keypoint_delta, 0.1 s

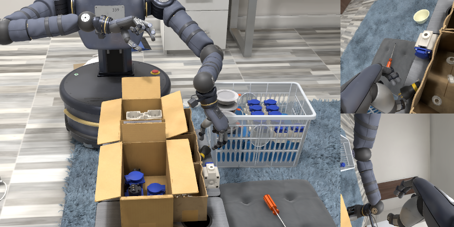R -85 613 1529, 66 51 -54, 75 -50 44, 45, tips 15 17 125, 24 77 126, 6 77 126, -10 40 66, -21 39 60. L 143 918 1356, -28 95 13, -83 -31 47, 40, tips 15 -20 125, 24 -75 125, 6 -75 125, -9 -40 66, -22 -39 59. Camera 1254, 0 51 86, 100 -1 0

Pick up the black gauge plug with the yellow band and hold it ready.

R500500500497502498503498502t500499500i500500500m500500500r500501500l500500499 L499511501496499503503502499t500501500i499500500m500500500r500500500l500499500
